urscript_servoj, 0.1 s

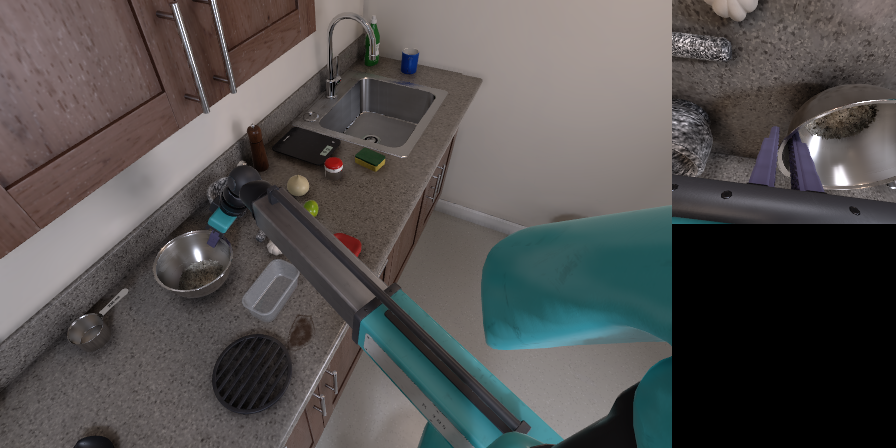R joints -68 92 301 20 -69 146, 317 889 74, -15 48 -86, -98 -17 8, 15. Torso joints 671. Camera -113 264 875, 59 33 -74, 47 -88 -2
servoj([-1.1854, 1.6075, 0.301, 0.3525, -1.2105, 2.5428])
rq_move(226)
set_torso([0.671])

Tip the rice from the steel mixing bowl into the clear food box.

servoj([-1.1845, 1.6086, 0.302, 0.3580, -1.2132, 2.5433])
rq_move(255)
